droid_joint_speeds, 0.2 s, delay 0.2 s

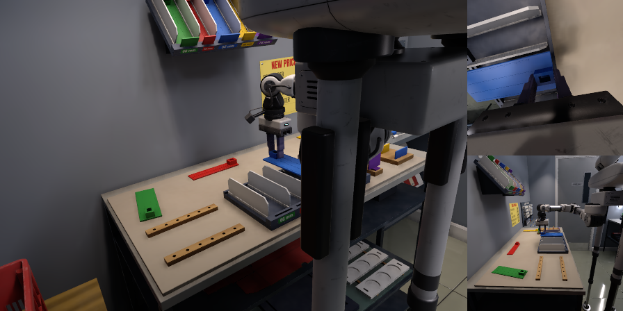R joints 84 96 -82 120 -80 94 -54, 617 -167 118, -1 0 -100, 100 0 -1, 34. Torso joints 638. Base. Camera -126 440 484, 80 -48 -36, -54 -84 -9

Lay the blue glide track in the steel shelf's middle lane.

[-0.03, -0.15, -0.22, -0.05, -0.12, -0.09, -0.05, 1.00, 0.000, 0.000, 0.000, 0.00]
